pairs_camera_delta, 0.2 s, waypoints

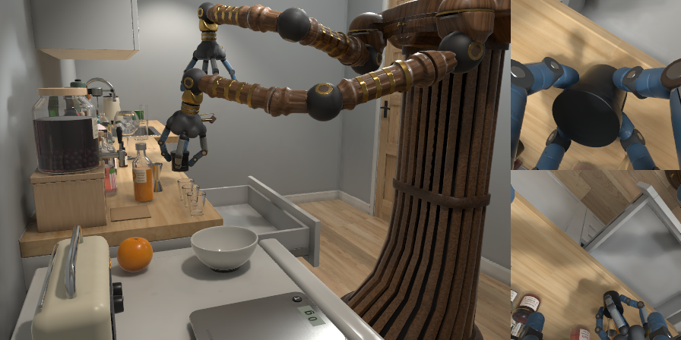R -183 -336 1660, 0 98 22, 34 20 -92, 195, tips 0 -110 179, 109 0 179, 0 109 179, -109 0 179. L -260 -37 1421, -25 87 43, 97 23 10, 54, tips 0 37 178, 37 0 178, -1 -37 178, -36 0 178. Camera 1261, 0 -98 -22

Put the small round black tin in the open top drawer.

R: position x=+0 y=+0 z=+0 rotation rx=+0.0 ry=+0.0 rz=+0.1 | L: position x=+20 y=-2 z=+10 rotation rx=+0.0 ry=+9.0 rz=+2.0 grip=-15 thumb thumb_x=+0 thumb_y=-13 thumb_z=-5 index index_x=-18 index_y=-1 index_z=-7 middle middle_x=+1 middle_y=+17 middle_z=-7 ring ring_x=+19 ring_y=+0 ring_z=-8
